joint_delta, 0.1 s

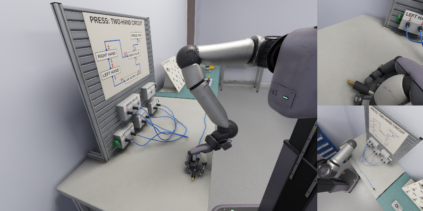R joints 95 2 22 127 2 77 22, 352 7 12, 19 53 -82, 94 -35 -1, 12, tips 13 22 104, 13 58 105, 5 36 62, -8 34 56. Torso joints 823. Base. Camera 437 380 479, 6 -90 -44, -100 -3 -8

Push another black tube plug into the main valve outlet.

R498499500498500500500488t501515496i502485496m500500497r500500498 B500500500
